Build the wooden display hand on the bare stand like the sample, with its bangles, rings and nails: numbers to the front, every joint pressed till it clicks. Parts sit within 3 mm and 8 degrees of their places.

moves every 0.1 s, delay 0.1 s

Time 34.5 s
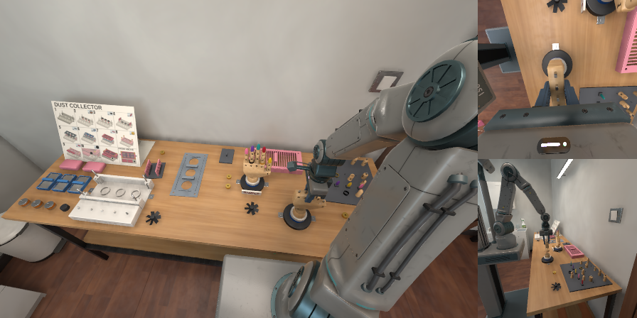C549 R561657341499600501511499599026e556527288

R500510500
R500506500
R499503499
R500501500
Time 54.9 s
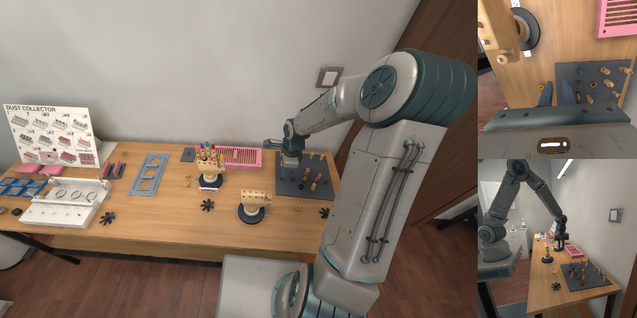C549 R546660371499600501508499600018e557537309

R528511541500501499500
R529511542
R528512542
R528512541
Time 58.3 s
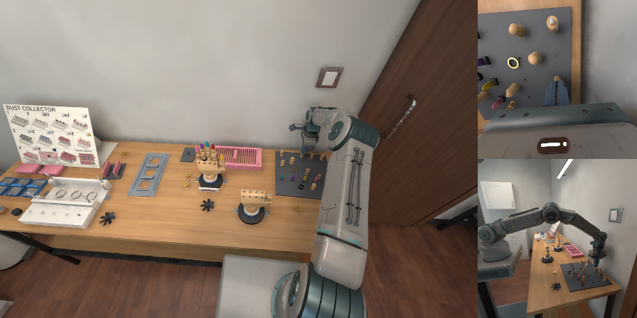C549 R582685424499600501510499599003e574589344

R500491500
hold
hold
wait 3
R497491497
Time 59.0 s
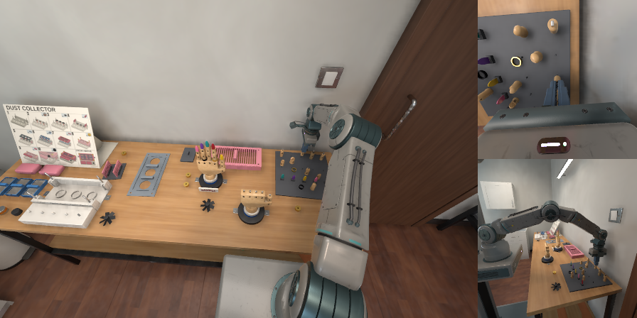C549 R582683424499600501510499599003e573587344

R494482493
R485475485
R477473477
R470474471
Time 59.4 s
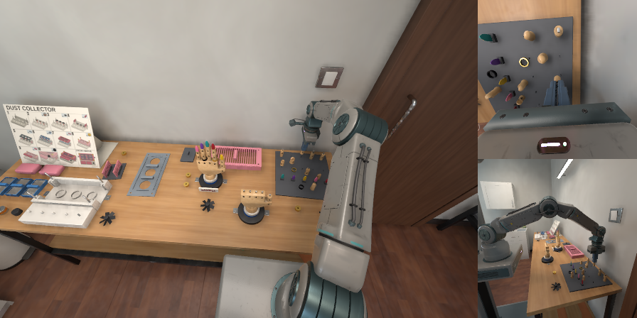C549 R579676420499600501510499599003e572579341

R466477467
R464480465
R463481464
R463482464
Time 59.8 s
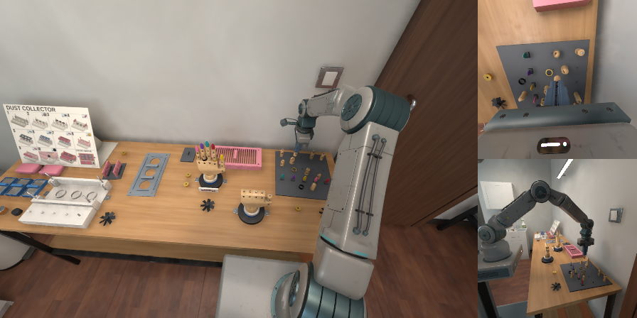C549 R565666407500600502510499599003e567560331

R463482464499499500500
R463483464
R464483464
R463483464
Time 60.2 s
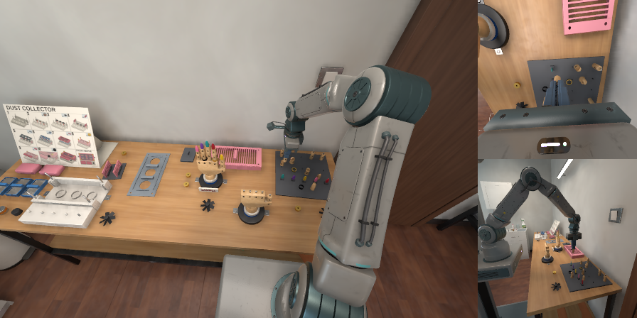C549 R548658391500600501509499600003e559546321

R463482464
R463483464
R464483465
R464483465
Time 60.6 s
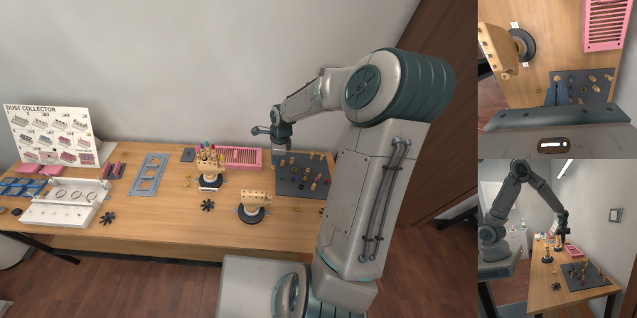C549 R532651375500600501509499600003e551536309

R463483464
R462485464
R463488465499499501500
R468494468
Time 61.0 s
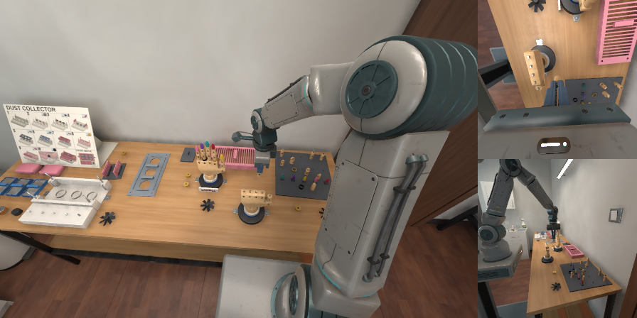C549 R516644359500600501509499600003e543529297

R474500474
R482506483500500500500
R490509491
R497507497
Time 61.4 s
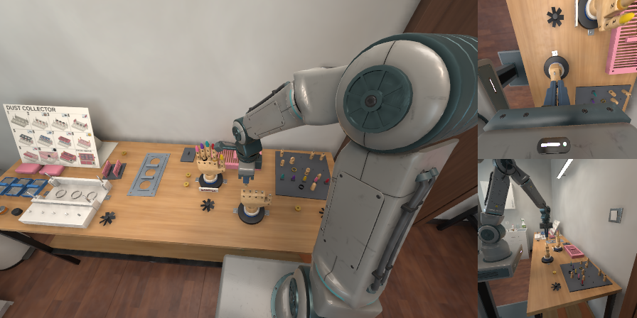C549 R504643348500600501508499600003e539526291

hold
hold
hold
hold
R500505500
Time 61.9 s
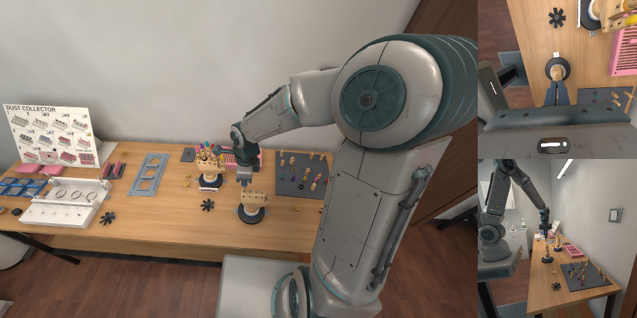C549 R503645347499600500508500600003e538527292

R500510500
R500511500
R500507500
R500504500
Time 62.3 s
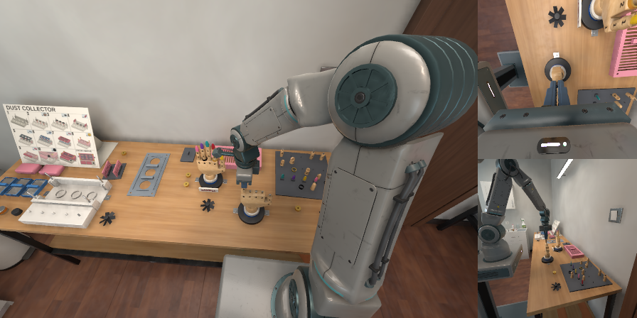C549 R503648347499600500508500600003e538528294

hold
hold
hold
R500504500
R500509500
